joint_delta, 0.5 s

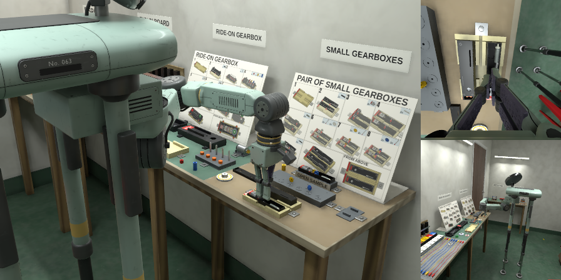R joints -48 93 82 134 81 95 0, 541 -107 41, -2 1 -100, -100 -5 2, 1. Torso joints 615. Base. Camera -261 -836 628, 59 71 -37, 77 -64 -1

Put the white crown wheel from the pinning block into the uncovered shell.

R493496500502503496505499 B500500500
